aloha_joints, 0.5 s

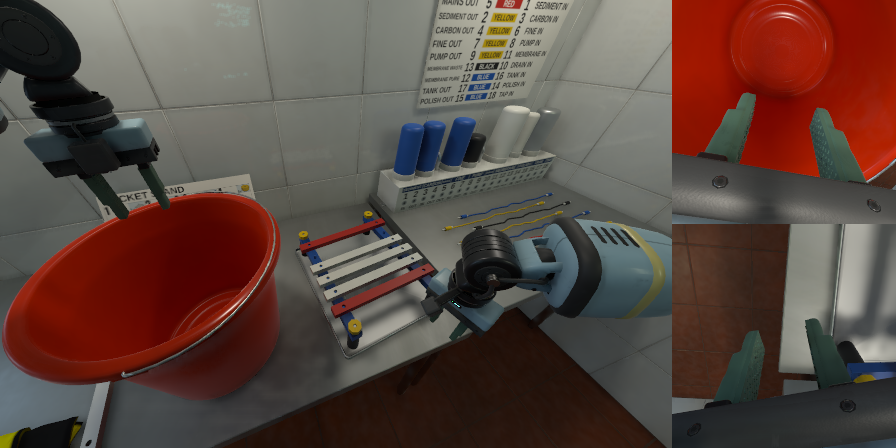R joints 115 53 -107 123 -97 77 -57, 404 -229 150, 0 0 -100, 79 61 0, 36. L joints 139 54 -95 98 109 -105 -108, 475 314 406, 0 -1 -100, 45 -89 1, 47. Torso joints 443. Base. Head 0 40. Camera 178 0 616, 77 0 -64, 0 -100 0
[2.434, 0.946, -1.652, 1.708, 1.894, -1.826, -1.877, 0.43, 2.008, 0.926, -1.863, 2.144, -1.687, 1.340, -0.996, 0.33, 0.443, 0.000, 0.000, 0.000, 0.001, 0.697]

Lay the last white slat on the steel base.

[2.434, 0.946, -1.652, 1.708, 1.894, -1.826, -1.877, 0.43, 2.008, 0.926, -1.863, 2.144, -1.687, 1.340, -0.997, 0.33, 0.443, -0.045, 0.085, 0.000, 0.002, 0.697]
